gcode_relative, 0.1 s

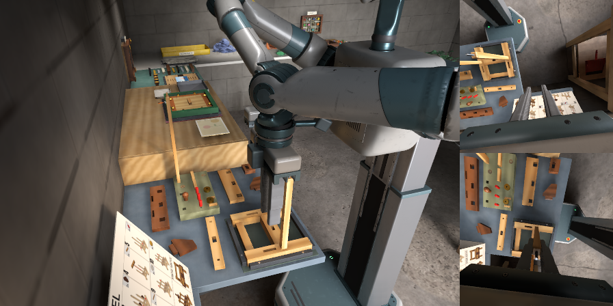R 396 -4 261, 0 0 -100, -100 0 0, 18. L 516 331 341, 0 0 -100, 1 100 0, 27. Base. Camera 704 771 759, -21 -84 -50, -97 26 -3

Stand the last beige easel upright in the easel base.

T1 G91 G1 X-0.6 Y-0.6 Z-3.1 A0.0 B0.0 C0.0 S0.0
